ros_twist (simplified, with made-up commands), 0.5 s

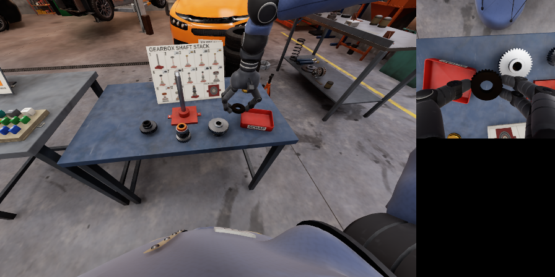R 627 -178 123, 0 2 -100, 6 100 2, 55, tips 0 -39 169, 15 39 171, -15 38 170. Base. Camera 132 -10 524, 63 -4 -77, -6 -100 0

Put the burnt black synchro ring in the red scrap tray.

twist: {linear: {x: 0.054, y: -0.183, z: -0.043}, angular: {x: 0.00, y: 0.01, z: -0.33}}
gripper: {position: 0.040}
thumb: {thumb_x: 0.000, thumb_y: 0.008, thumb_z: -0.005}
index: {index_x: 0.000, index_y: -0.004, index_z: -0.001}
middle: {middle_x: 0.000, middle_y: -0.006, middle_z: -0.002}
cmd_vel: {linear: {x: 0.000, y: 0.000}, angular: {z: 0.000}}
